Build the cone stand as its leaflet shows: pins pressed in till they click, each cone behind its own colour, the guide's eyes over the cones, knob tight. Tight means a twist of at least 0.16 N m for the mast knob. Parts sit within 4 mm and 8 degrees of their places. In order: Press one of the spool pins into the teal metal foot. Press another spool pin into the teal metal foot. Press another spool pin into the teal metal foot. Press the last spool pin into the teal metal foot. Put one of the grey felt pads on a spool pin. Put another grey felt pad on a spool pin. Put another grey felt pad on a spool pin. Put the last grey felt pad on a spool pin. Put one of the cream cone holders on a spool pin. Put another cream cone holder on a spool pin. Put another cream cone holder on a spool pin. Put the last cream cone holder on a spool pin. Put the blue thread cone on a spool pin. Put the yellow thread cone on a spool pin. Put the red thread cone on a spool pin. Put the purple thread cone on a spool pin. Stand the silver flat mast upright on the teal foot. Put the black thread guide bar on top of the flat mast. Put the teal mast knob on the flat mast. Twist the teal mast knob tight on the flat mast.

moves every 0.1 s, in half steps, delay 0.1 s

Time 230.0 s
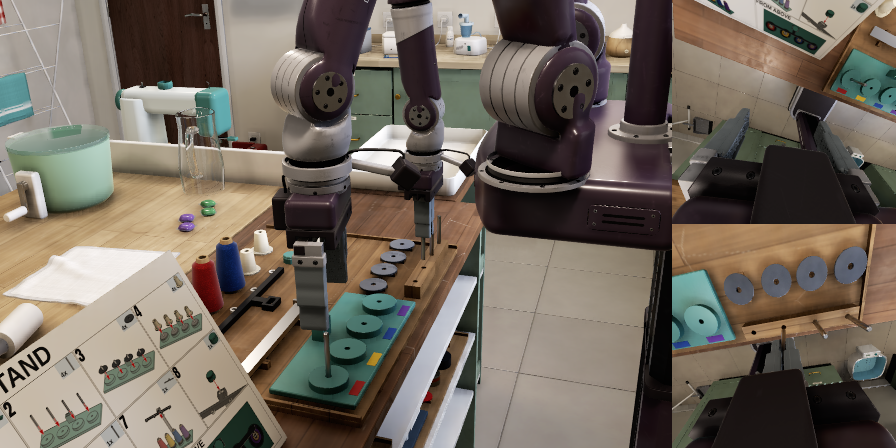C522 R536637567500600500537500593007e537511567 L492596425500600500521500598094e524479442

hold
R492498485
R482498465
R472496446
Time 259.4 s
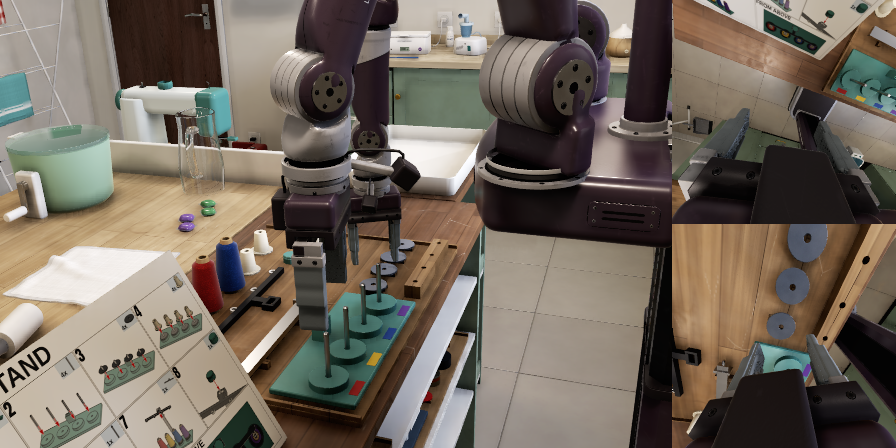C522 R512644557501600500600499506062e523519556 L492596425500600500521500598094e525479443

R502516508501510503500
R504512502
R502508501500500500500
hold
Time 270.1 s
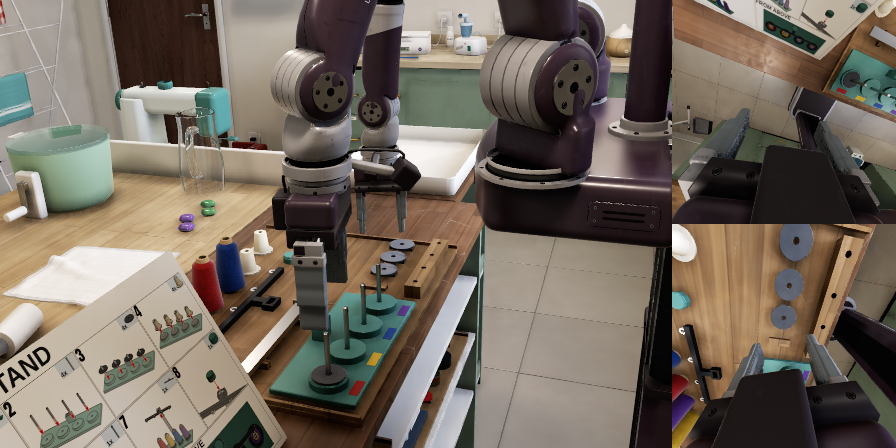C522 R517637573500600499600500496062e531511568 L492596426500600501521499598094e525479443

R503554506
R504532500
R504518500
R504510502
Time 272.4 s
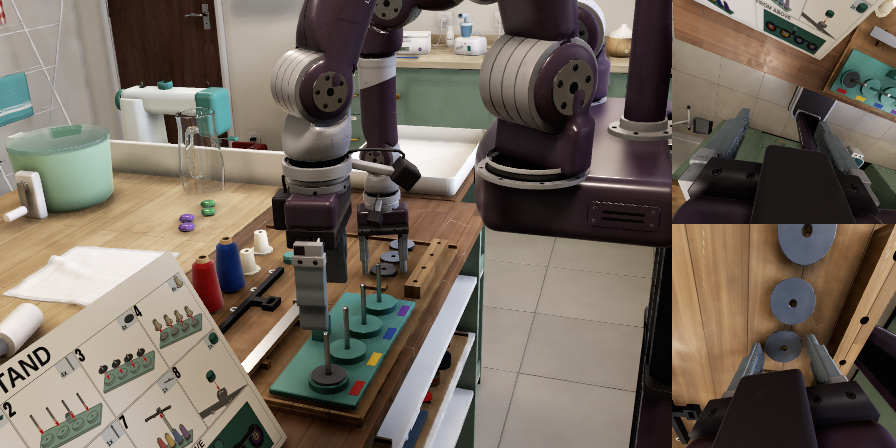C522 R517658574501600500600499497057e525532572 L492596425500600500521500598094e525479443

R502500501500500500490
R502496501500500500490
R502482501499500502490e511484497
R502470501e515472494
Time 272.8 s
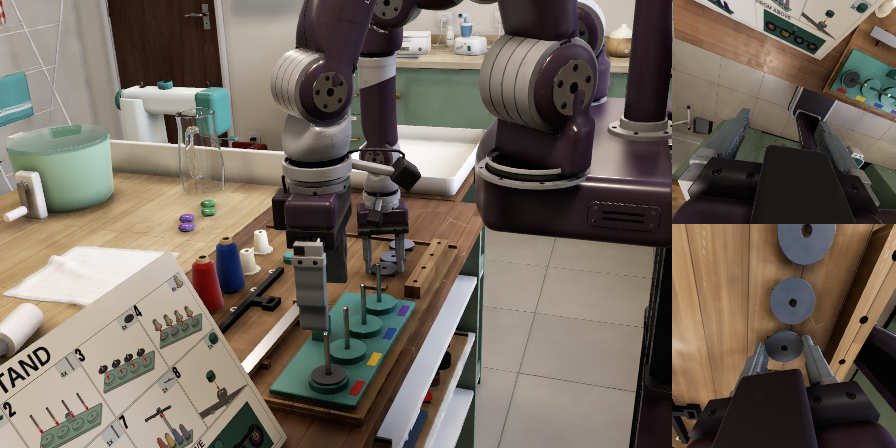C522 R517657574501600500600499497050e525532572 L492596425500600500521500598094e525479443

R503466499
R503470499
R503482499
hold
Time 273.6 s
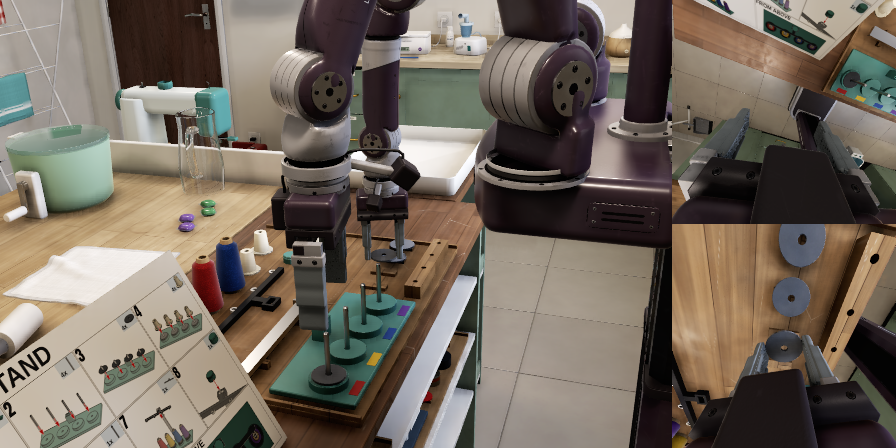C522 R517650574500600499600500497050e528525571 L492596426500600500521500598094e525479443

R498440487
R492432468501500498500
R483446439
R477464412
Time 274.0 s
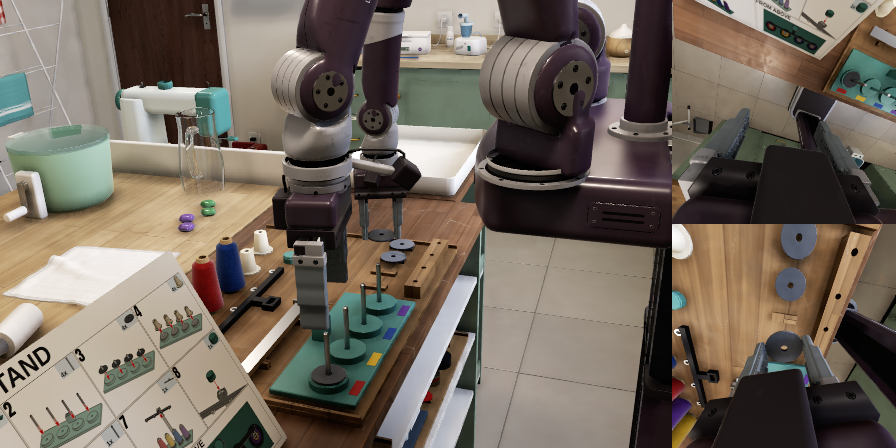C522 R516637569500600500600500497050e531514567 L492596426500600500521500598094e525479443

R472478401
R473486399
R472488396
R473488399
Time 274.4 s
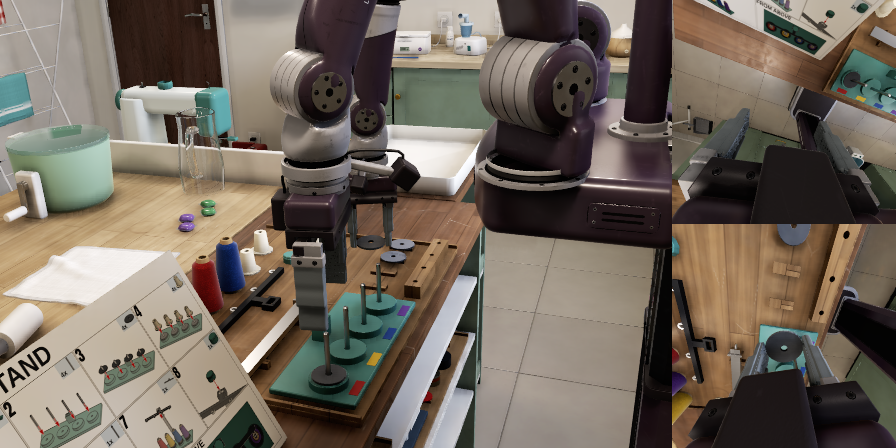C522 R510633547501600501600499497050e529509550 L492596425500600500521500598094e525479443

R473490399
R472490396
R472490396
R473490399
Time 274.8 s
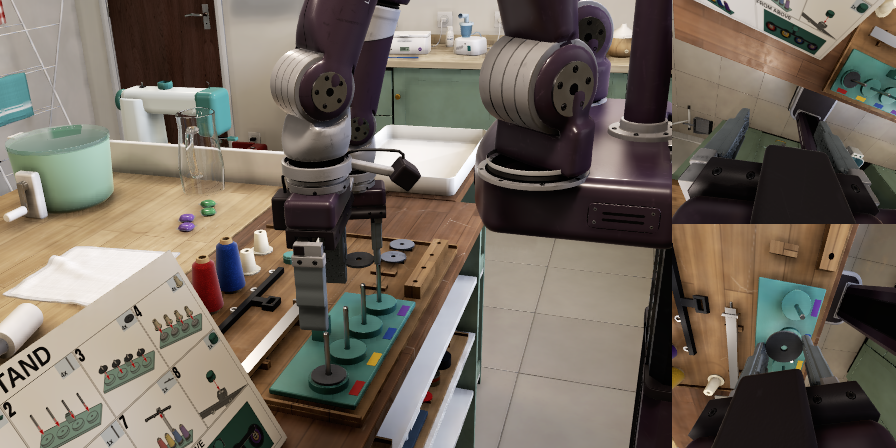C522 R504630525501600500600499497050e529510533 L492596425500600500521500598094e525479443

R477496408
R480502423499500502500
R490510451
R498516478
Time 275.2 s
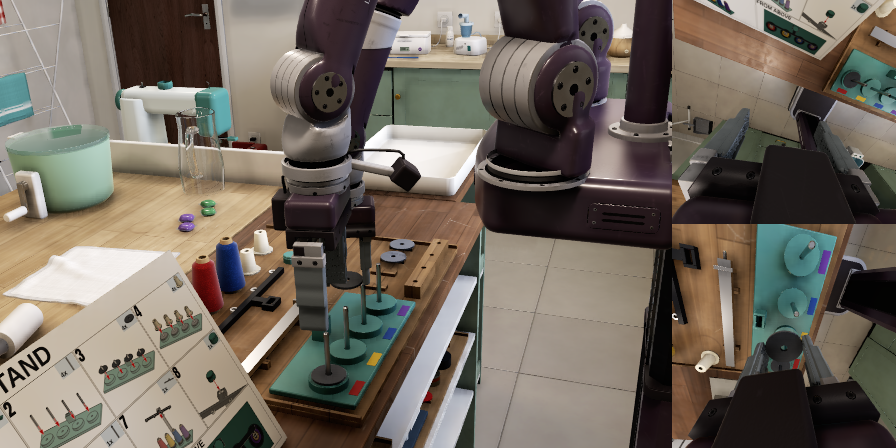C522 R499630506500600500600500497050e530513521 L492596425500600500521500598094e525479443

R498516495
R502510501
hold
R503500499
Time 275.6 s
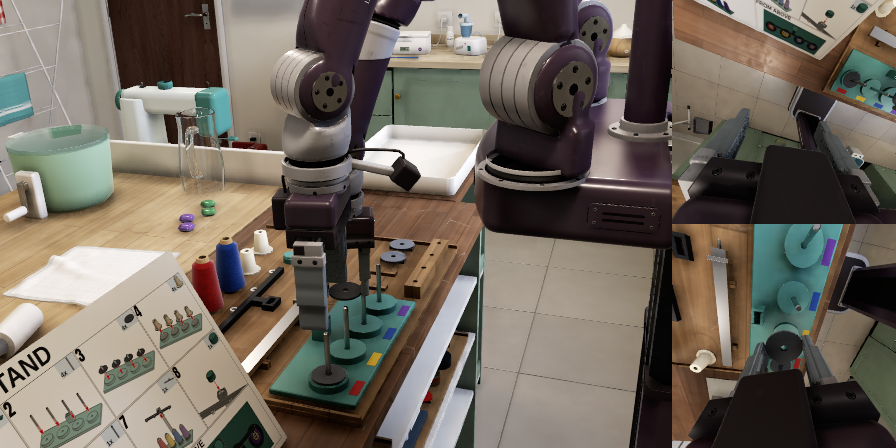C522 R498633505500600500600500497050e529516519 L492596425500600500521500598094e525479443

hold
hold
hold
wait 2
R501500489
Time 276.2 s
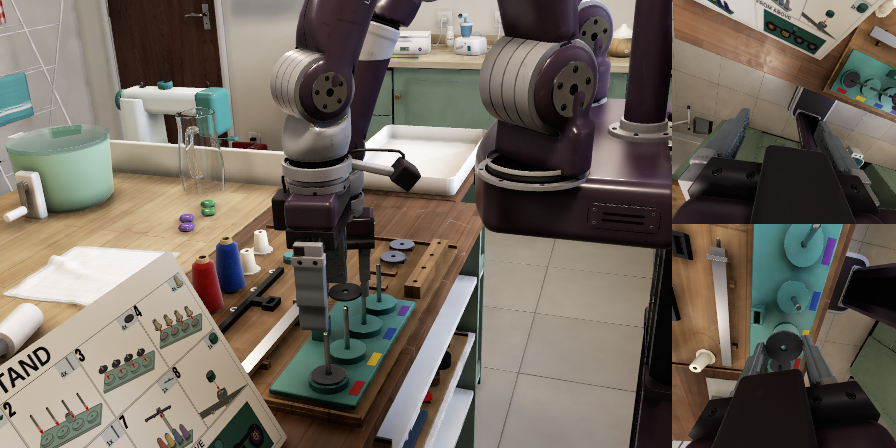C522 R498633505500600500600500497050e529516519 L492596425500600500521500598094e525479443

R501500478
R501500473
R502502476
R502502483
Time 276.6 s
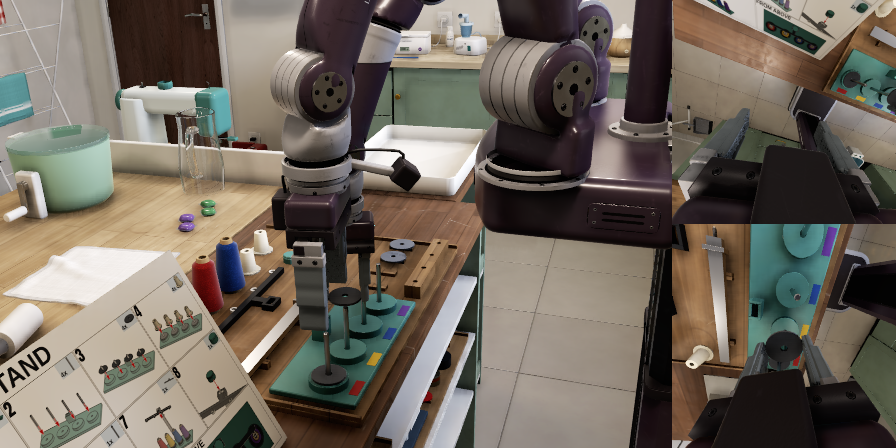C522 R498634501500600500600500497050e530517517 L492596425500600500521500598094e525479443

R502500492
R502502496
R503506499
R502508501
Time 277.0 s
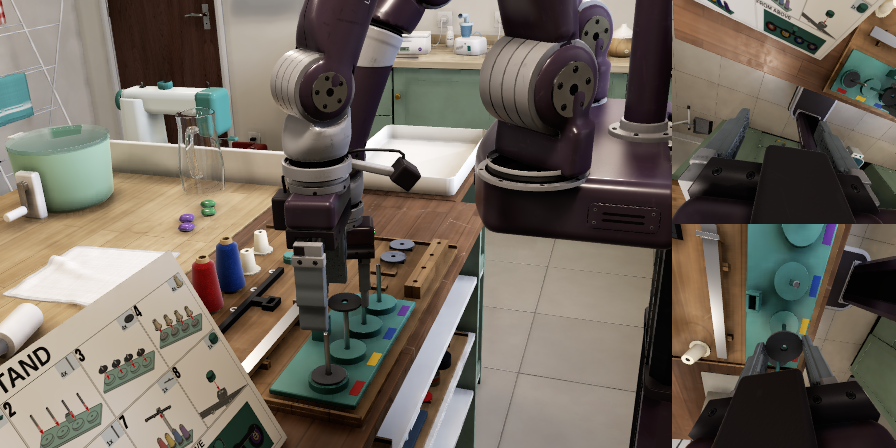C522 R498634498500600500600500497050e530518515 L492596425500600500521500598094e525479443

R502510501
R504520502
R504530502
R504544502
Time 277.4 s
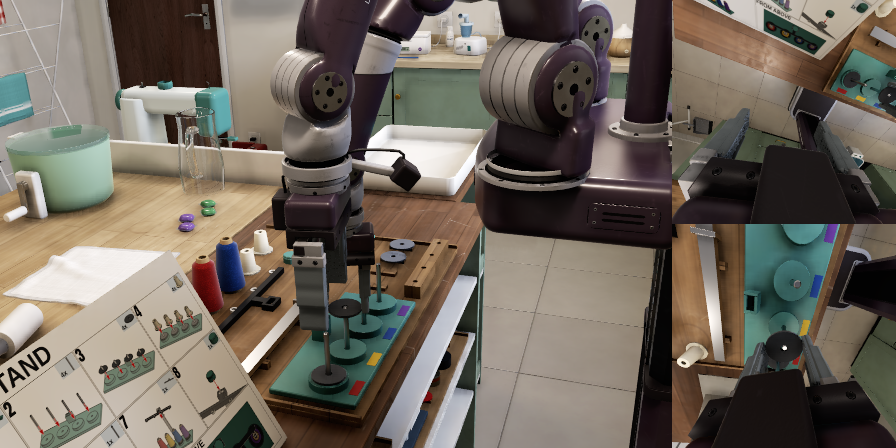C522 R498638498500600500600500497050e529521514 L492596425500600500521500598094e525479443

R502552501
R502550501
R504542502
R504530502
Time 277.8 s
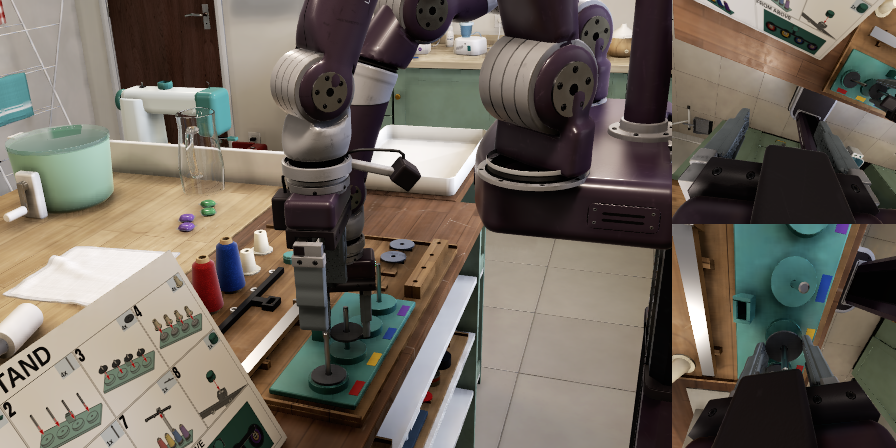C522 R498648498500600500600500497050e527531513 L492596425500600500521500598094e525479443

R504520502
R504510502
hold
hold
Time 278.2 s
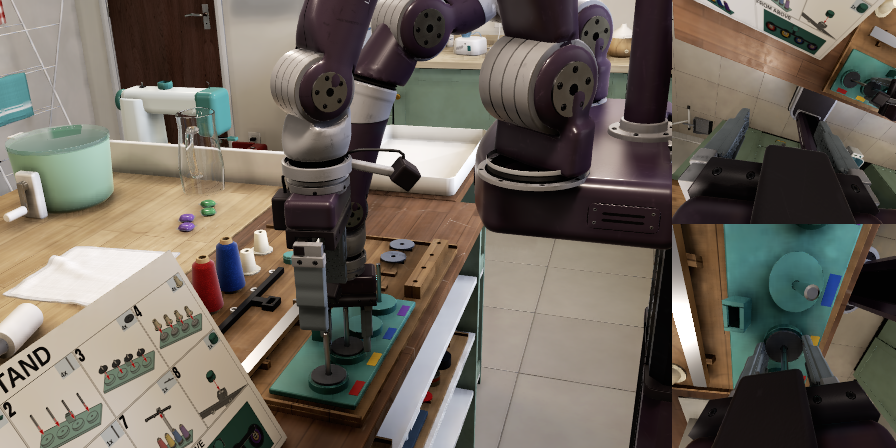C522 R498654498500600500600500497050e526535513 L492596425500600500521500598094e525479443

R502500501500500500515
R502500501500500500512
hold
hold
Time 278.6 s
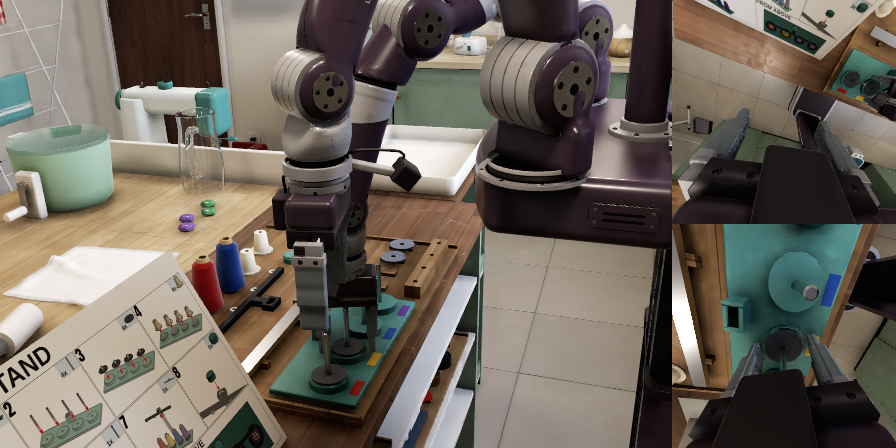C522 R498654498500600500600500497062e526535513 L492596425500600500521500598094e525479443

R502486501
R502468501
R502448501
R502430501
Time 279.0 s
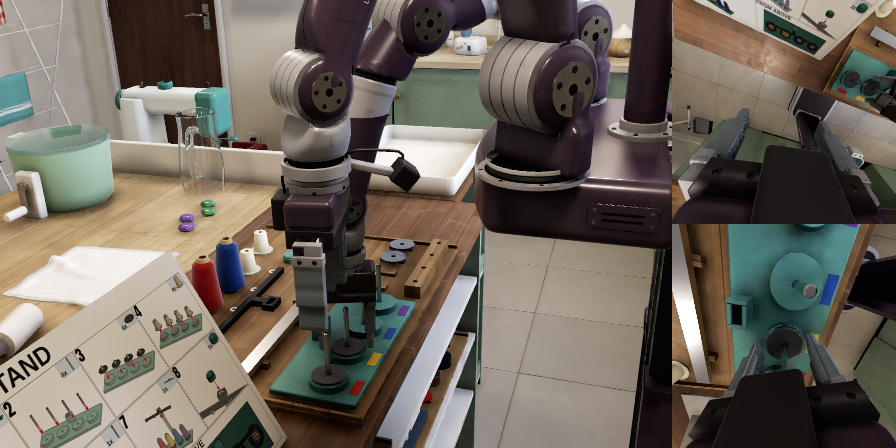C522 R498651498500600500600500497062e526532513 L492596425500600500521499598094e525479443

R507428520
R517436552
R527454581
R532476597
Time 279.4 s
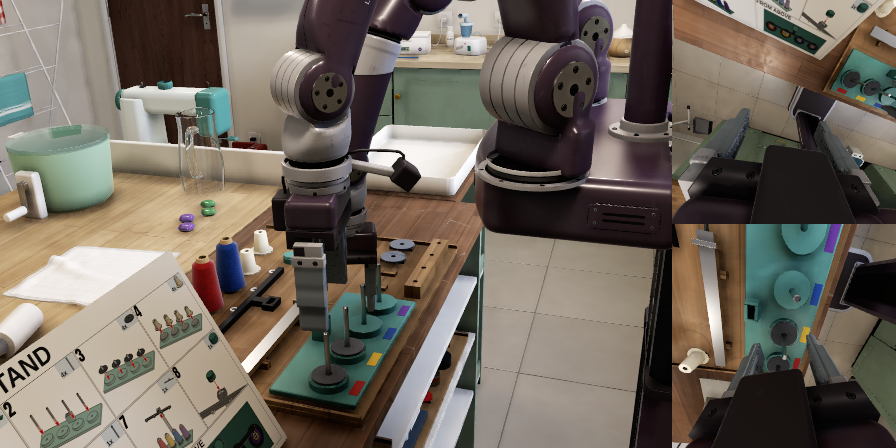C522 R499636503499600499600501497062e529518518 L492596425500600501521499598094e525479443

R532492604
R532498604
R533498602
R534498605
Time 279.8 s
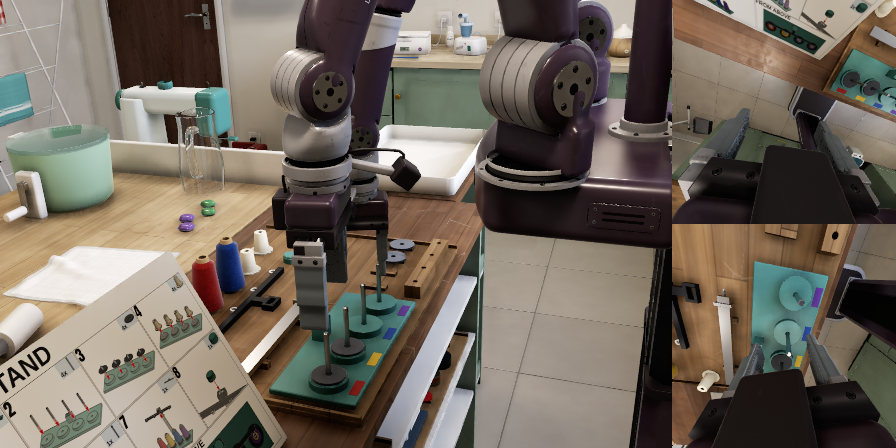C522 R505633525499600499600501497062e529512532 L492596426500600501521499598094e525479443

R534500605
R534500605501500498500
R534498605
R532500604
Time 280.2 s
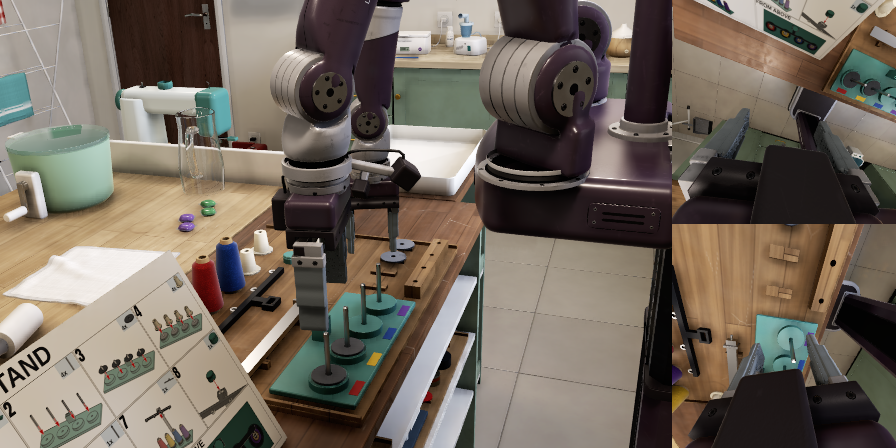C522 R512633548500600499600500497062e530509548 L492596425500600501521499598094e525479443

R534500605
R534500605
R534506605
R533516602
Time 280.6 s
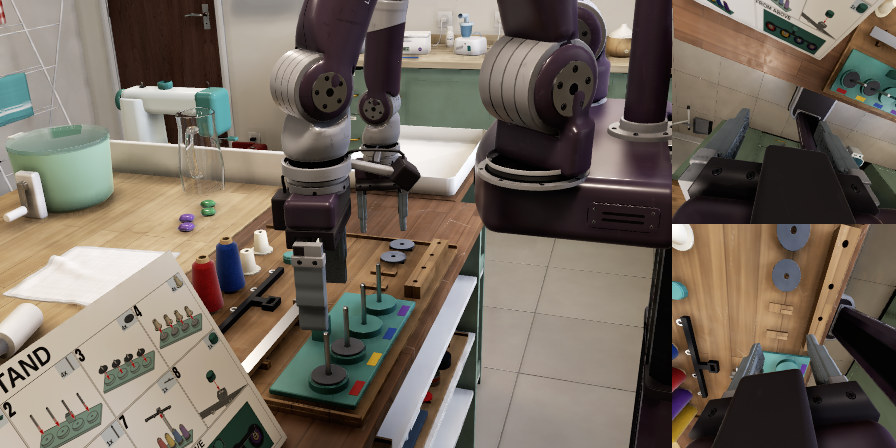C522 R518633570500600499600500497062e533509566 L492596425500600501521499598094e525479443

R527534581
R518554551
R510558524
R505542507
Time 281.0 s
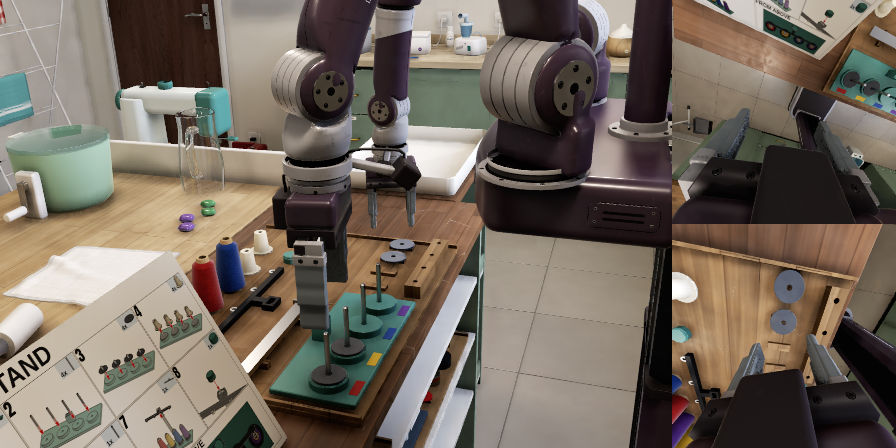C522 R523641588500600499600500497062e535517581 L492596426500600500521500598094e525479443

R504526502
R504514500
R502506501
hold
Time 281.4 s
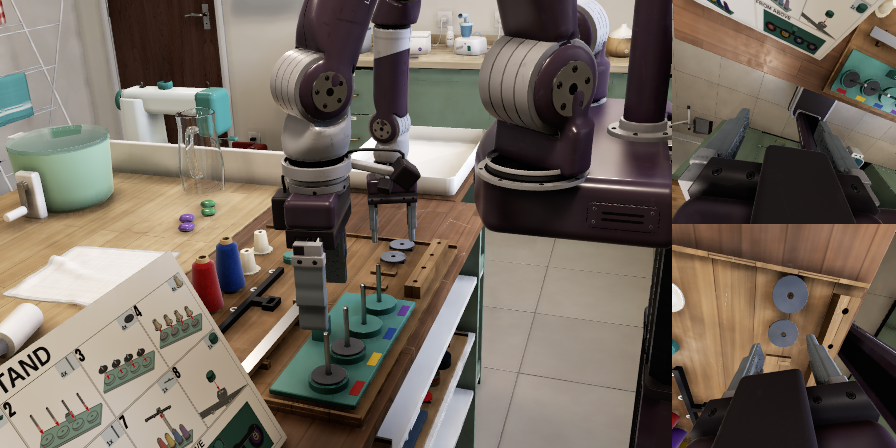C522 R523648589500600500600500497062e534523582 L492596425500600500521500598094e525479443

hold
hold
hold
hold
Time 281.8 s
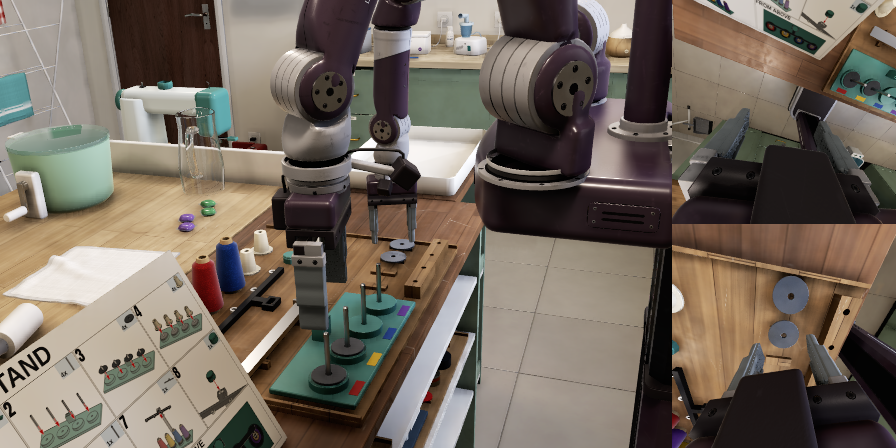C522 R523648589500600500600500497062e534523582 L492596426500600500521500598094e525479443

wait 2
R503512499
R501524498500502500500
R501532498
R503532499
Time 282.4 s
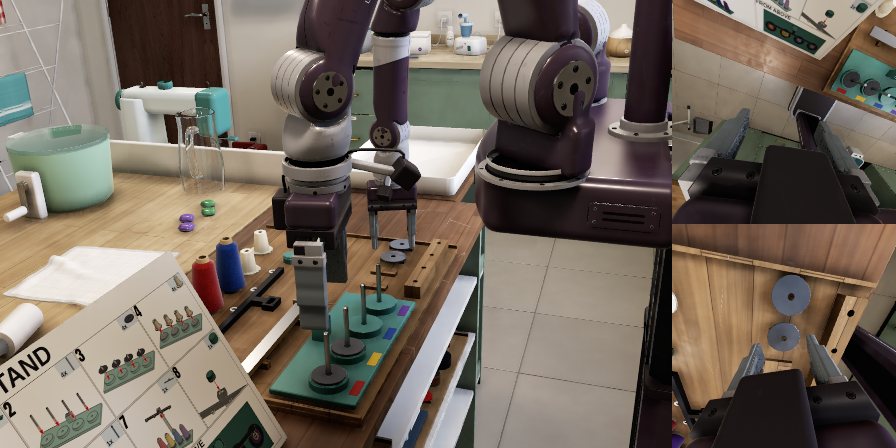C522 R523652588501600500600499496062e533526583 L492596426500600500521500598094e525479443

R502526501499500502500
R502520501
R503510499
hold
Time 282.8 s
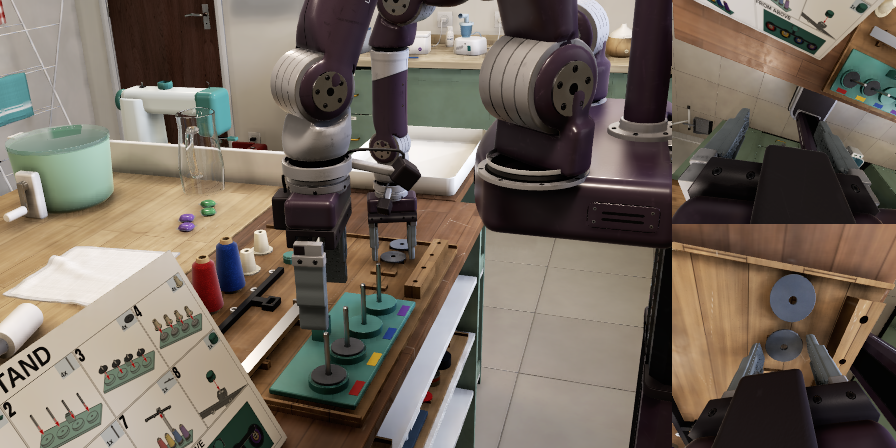C522 R523658589500600500600500496062e532532584 L492596426500600500521500598094e525479443

hold
hold
R502498501500500500460
R502500501500500500460
R502500501500500500460
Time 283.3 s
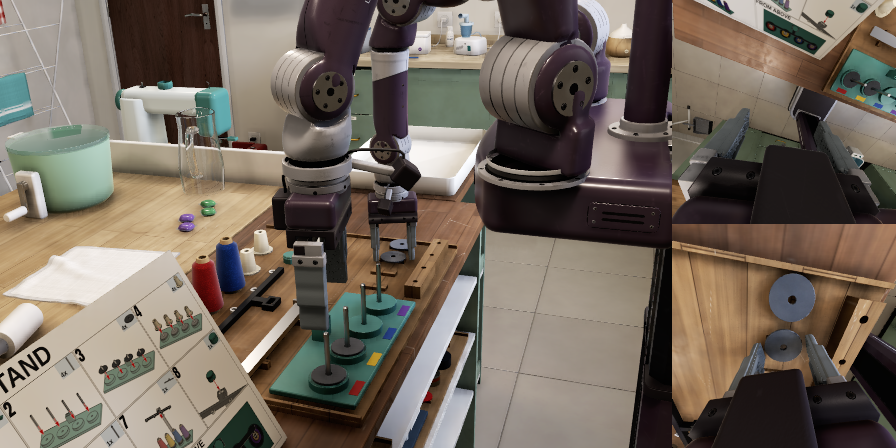C522 R523658588500600500600500496050e532533584 L492596425500600500521500598094e525479443

R503498499500500500490
R503490499500500500490
R502476501500500500490
R500466500
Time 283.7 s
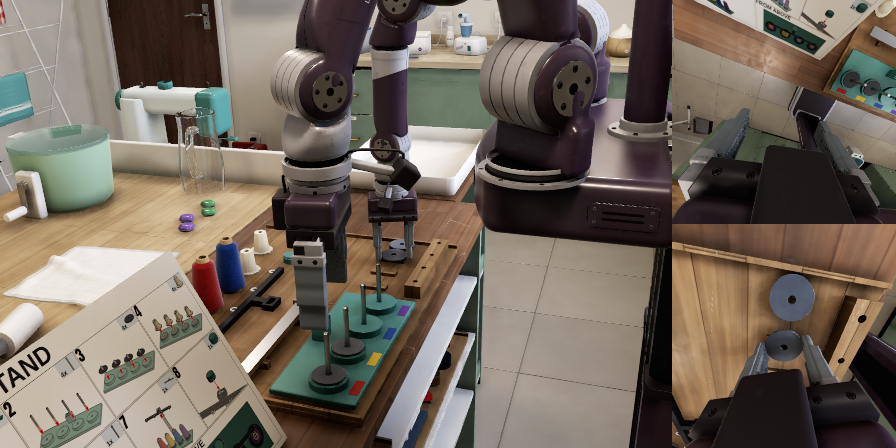C522 R523657588500600500600500496050e532532584 L492596426500600500521500598094e525479443

R501466498
R502474501
hold
hold
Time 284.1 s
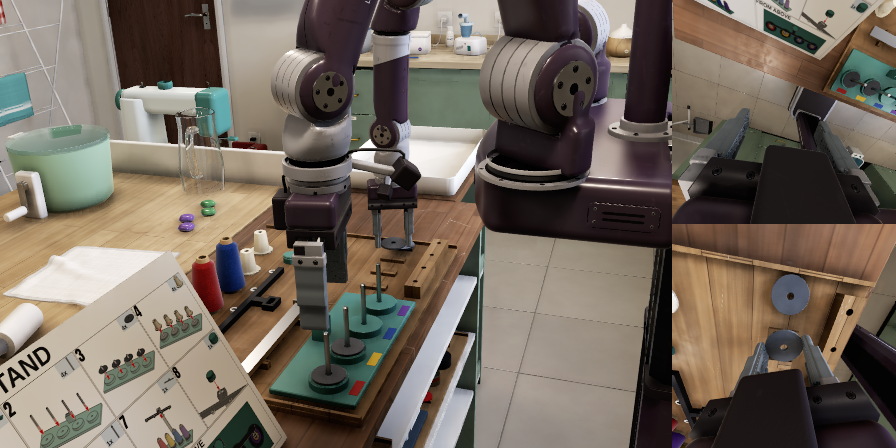C522 R523650589500600500600500496050e533526583 L492596425500600500521500598094e525479443

hold
hold
R499482493
R497466480
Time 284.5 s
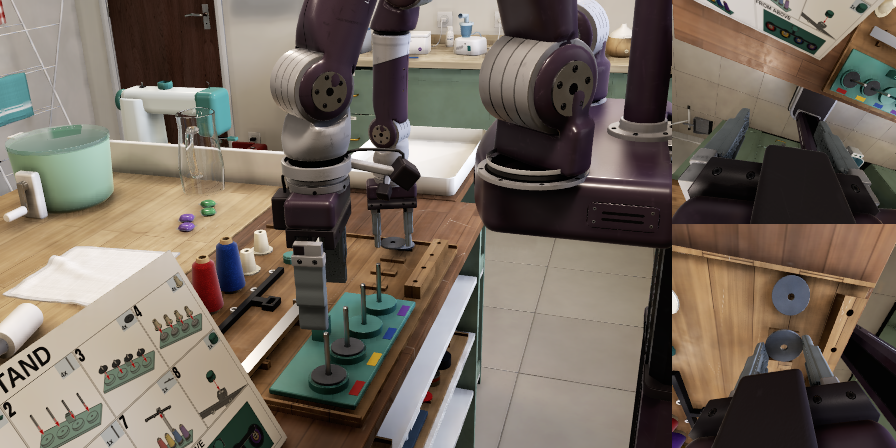C522 R523650588501600500600499496050e533525583 L492596426500600500521500598094e525479443

R491462454
R484466430
R477470412
R473472403
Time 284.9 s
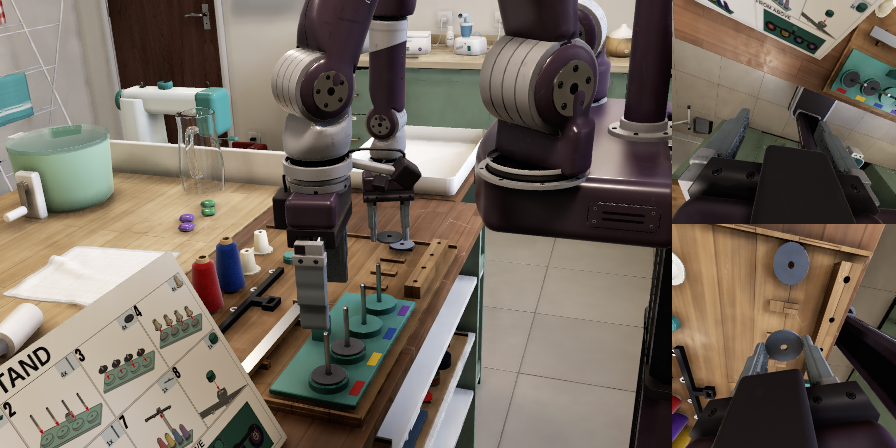C522 R520643577500600500600500496050e532518574 L492596426500600500521500598094e525479443

R471472398
R472472401
R474472402
R472472401
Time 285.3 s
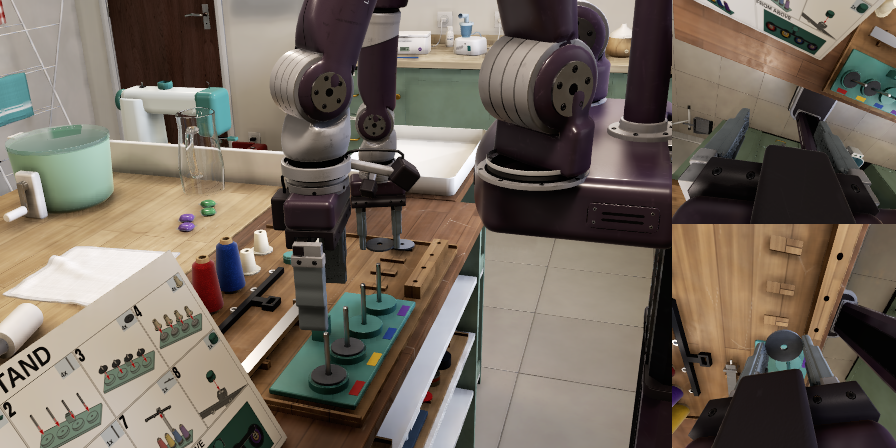C522 R514637554500600500600500496050e528512556 L492596425500600500521500598094e525479443

R473474399
R470474400
R474480409
R480488423
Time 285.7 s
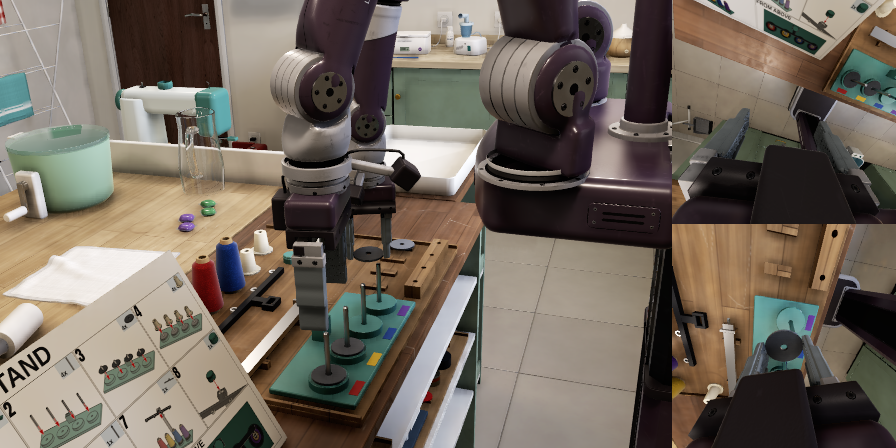C522 R508631532500600500600500496050e529509538 L492596425500600500521500598094e525479443

R488502450499500502500
R495514477
R499514493
R502508501
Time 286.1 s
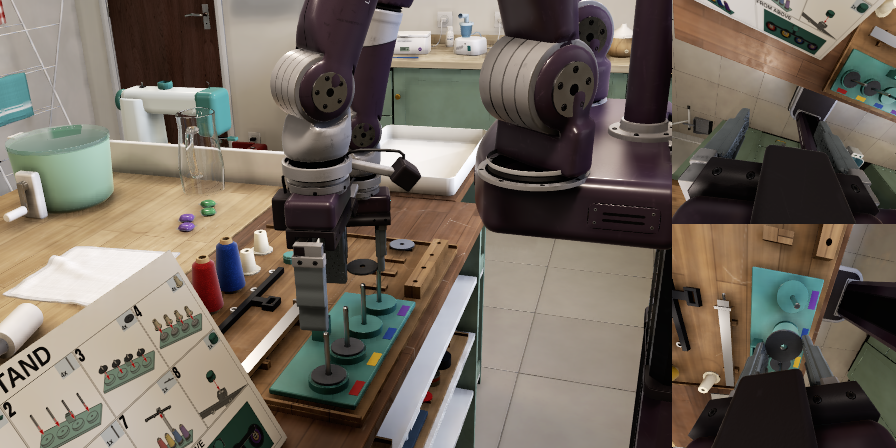C522 R506632523500600500600500496050e529510530 L492596425500600500521500598094e525479443

R502504501
R502500501500500500500
hold
hold
hold
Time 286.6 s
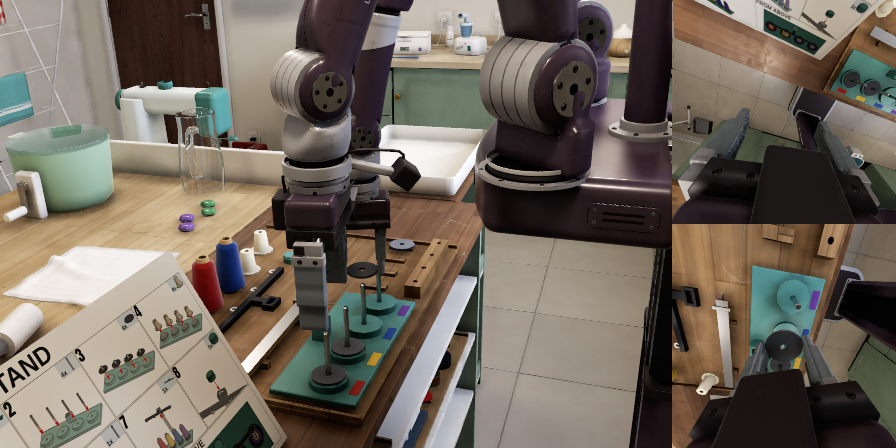C522 R506633523500600500600500496050e528511530 L492596425500600500521499598094e525479443

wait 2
R502500488
R502502476
R501502473
R502502476
